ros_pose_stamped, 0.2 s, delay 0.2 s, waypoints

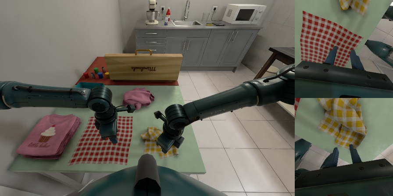R 326 -87 863, 0 1 -100, 73 -69 -1, 33. L 353 135 912, 0 0 -100, -99 -16 0, 40. Base. Head 0 43. Camera 112 0 1350, 73 0 -68, 0 -100 0
right_pose: {position: {x: 0.3259, y: -0.0868, z: 0.8634}, orientation: {x: -0.918, y: -0.396, z: 0.000, w: 0.004}}
right_gripper: {position: 0.0334}
left_pose: {position: {x: 0.3529, y: 0.1350, z: 0.9119}, orientation: {x: 0.761, y: -0.648, z: 0.001, w: 0.002}}
left_gripper: {position: 0.0396}
base: {forward: 0.0000, left: 0.0000, turn_left: 0.000}
head: {pan: -0.001, tilt: 0.752}

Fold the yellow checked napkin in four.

right_pose: {position: {x: 0.3156, y: -0.0782, z: 0.8401}, orientation: {x: -0.844, y: -0.536, z: -0.001, w: 0.003}}
left_pose: {position: {x: 0.3529, y: 0.1350, z: 0.9119}, orientation: {x: 0.762, y: -0.648, z: 0.001, w: 0.002}}
base: {forward: 0.0003, left: -0.0001, turn_left: 0.000}
